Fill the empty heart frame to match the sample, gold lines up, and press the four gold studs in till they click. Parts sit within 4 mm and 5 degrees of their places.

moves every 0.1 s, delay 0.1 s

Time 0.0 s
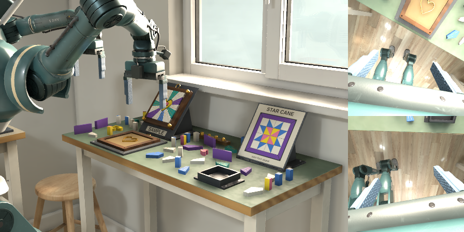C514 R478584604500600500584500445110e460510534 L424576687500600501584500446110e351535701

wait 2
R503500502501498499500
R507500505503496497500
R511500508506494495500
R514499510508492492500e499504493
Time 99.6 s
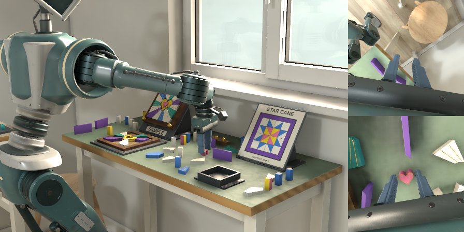C514 R526642671500600500446500416037e513571599 L377610774500600500518500598027e304558754

R500500500500500500496
hold
R500500500500500500496
hold
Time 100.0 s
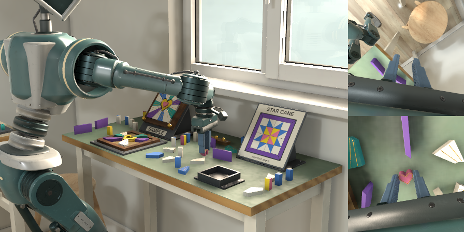C514 R526642671500600500446500416030e513571599 L377610774500600500518500598027e304558754

R500500500500500500496
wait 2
R500494500
R499487500
R498479501500499500500
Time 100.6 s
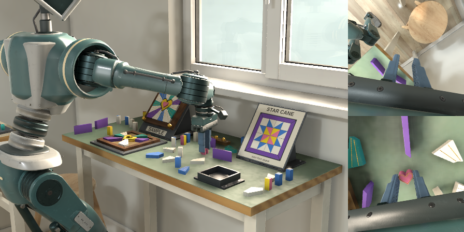C514 R526640671500600500446500416029e513571599 L377610774500600500518500598027e304558754

R494474503500497500500
R484474509499492500500
R473480514499486499500
R461488521499479498500 L500500500
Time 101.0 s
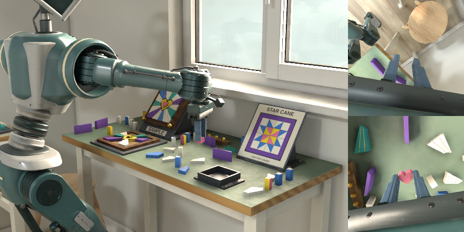C514 R521630673501600500454500411029e513568599 L377610774500600500518500598027e304558754

R452495525499474498500e505498528
R448499527500473498500
R448500527500473497500
R447501527500472498500
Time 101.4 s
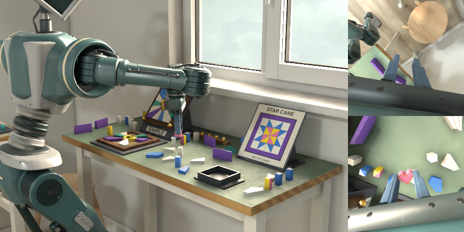C514 R501628684505600500490500401029e515568610 L377610774500600500518500598027e304558754

R447500529501472498500
R447500529501472498500
R448500528501473498500
R448500527501473498500
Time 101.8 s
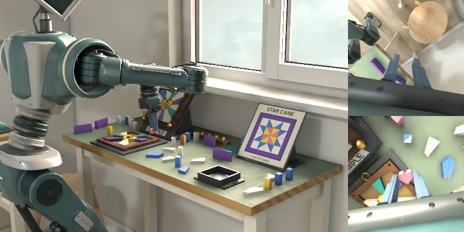C514 R478628697508600503532500405029e514570630 L377610774500600500518500598027e304558754

R451501526502474498500
R460507521502479499500
R471513516502485499500
R484515509501492500500
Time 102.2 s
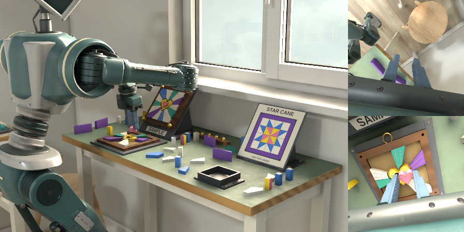C514 R460629706509599508560500420029e508572649 L377610774500600500518500598027e304558754

R493513503500497500500
R498508501
hold
hold
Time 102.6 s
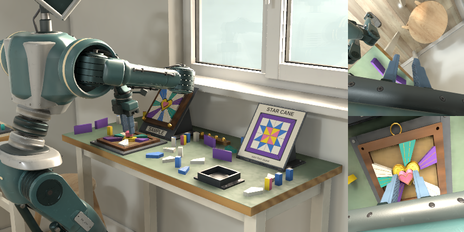C514 R455635709509599509566501425029e505574654 L377610774500600500518500598027e304558754

hold
hold
hold
R501500499
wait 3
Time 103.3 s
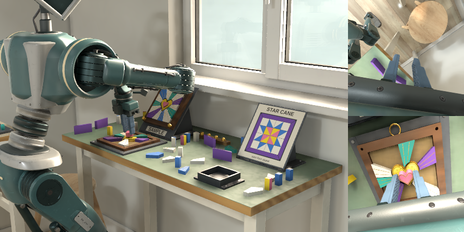C514 R456635709509599509566501425029e506574653 L377610774500600500518500598027e304558754

R499501500
hold
R499502500
R500502500
R500502500
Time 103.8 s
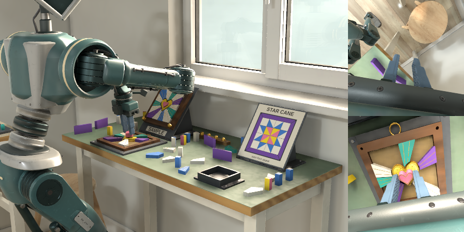C514 R455635709509599509566501425029e505575653 L377610774500600500518500598027e304558754

R500502500
hold
R499501499
hold
